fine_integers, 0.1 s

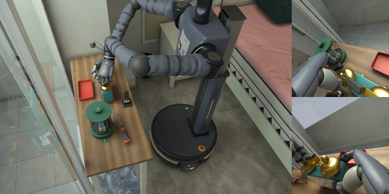R 567 -68 88, -9 88 -46, 99 10 0, 52, tips 15 13 124, 24 80 125, 6 80 125, -10 43 56, -22 42 51. L 556 49 155, 0 0 -100, -46 -89 0, 10, tips 15 -33 124, 24 -58 125, 6 -58 125, -10 -40 63, -21 -40 57. Base. Camera 517 990 1124, -13 -63 -77, -98 18 1
56650,-6760,8833,-14590,-16179,-8823,5207,1540,1297,12430,2393,8015,12524,641,7992,12477,-991,4284,5616,-2190,4180,5084,55555,4925,15476,-30488,7492,30,969,1453,-3328,12378,2352,-5812,12522,609,-5783,12518,-964,-4036,6310,-2101,-3980,5741,0,0,0

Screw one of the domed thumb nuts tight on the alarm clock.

56656,-6816,8736,-14590,-16196,-8814,3759,1469,4325,11738,2270,6597,12328,578,6344,12016,-1002,4307,5611,-2155,4182,5074,55591,4915,15467,-28974,12299,20,0,1562,-4379,12049,2249,-5276,12369,602,-5248,12301,-964,-4038,6045,-2053,-4010,5590,19,-1,0
